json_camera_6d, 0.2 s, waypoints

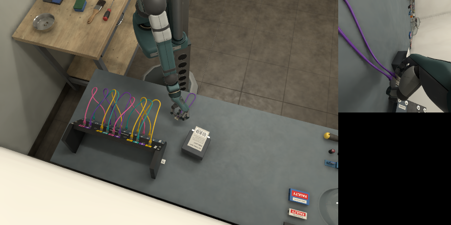R 46 32 1275, -30 77 56, 84 49 -22, 11, tips 17 29 106, 17 65 107, 7 45 62. Base. Camera 2090, -5 -38 -93
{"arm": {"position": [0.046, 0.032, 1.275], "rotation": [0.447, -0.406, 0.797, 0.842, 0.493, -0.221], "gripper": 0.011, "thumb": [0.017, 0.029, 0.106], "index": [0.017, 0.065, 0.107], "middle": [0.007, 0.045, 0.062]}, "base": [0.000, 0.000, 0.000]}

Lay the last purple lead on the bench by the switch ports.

{"arm": {"position": [0.032, 0.069, 1.302], "rotation": [0.473, -0.389, 0.790, 0.820, 0.523, -0.233], "gripper": 0.000, "thumb": [0.016, 0.035, 0.104], "index": [0.019, 0.059, 0.105], "middle": [0.007, 0.044, 0.063]}, "base": [0.000, 0.000, 0.000]}
